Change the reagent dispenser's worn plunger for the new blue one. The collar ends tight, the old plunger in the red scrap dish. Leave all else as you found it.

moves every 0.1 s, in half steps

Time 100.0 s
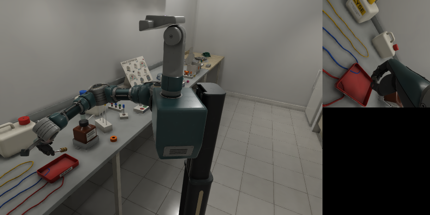C526 R383659434517593533411500546007t516534624i524554625m506558626r490543556l478542551e431602482

R498528478510504495500
R500514489505500498500
hold
hold
hold
hold
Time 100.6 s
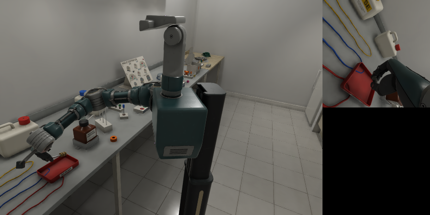C526 R382663432520590538412500547007t516534624i524554625m506558626r490543556l478542551e429605476

hold
R500498500
hold
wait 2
R503510499
R501522498e500506494
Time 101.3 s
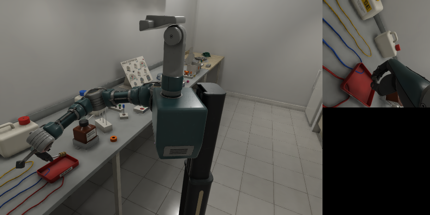C526 R382663432520590537412500547007t516534624i524554625m506558626r490543556l478542551e429605476

R499540497e500512489
R499554497
R501558498
R501550498
R503538499
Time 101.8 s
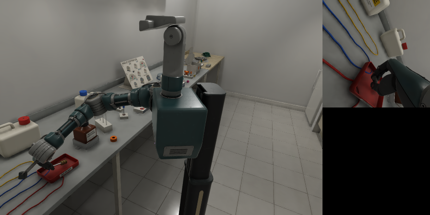C526 R381677432521590538412500547007t516534624i524554625m506558626r490543556l478542551e430611473

R503526499
R503516499
R503510497
hold
hold
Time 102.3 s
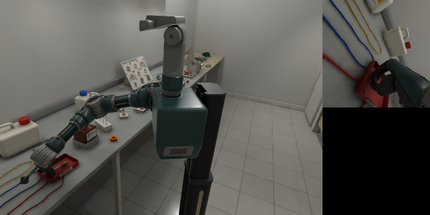C526 R382682432520590538412500547007t516534624i524555625m506557625r490543556l478542551e431613472

hold
Rt500507498i499497499m500496498
Rt501500500i500499500m500499500
Rt500499500i500501500m500501500
R501494498t500499500i500502500m500502500
R501484498t500499500i500502500m500503500
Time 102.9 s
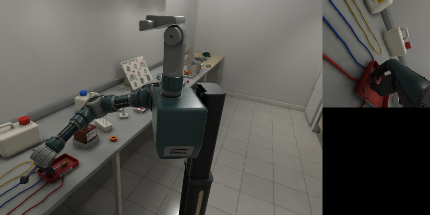C526 R381681432520590538412500547011t516532624i524557626m506560626r490543556l478542551e431613472

R502470501t500498500i500503500m500503500
R505444504500498500500t499492500i500511500m500508500r500498504l500499503e495468518
R508416512t499487500i500516500m500513500e494452528
R511394521499498502500t499488500i499514500m500512500r500498507l501498506
R514386529497498501500t500494500e504442551
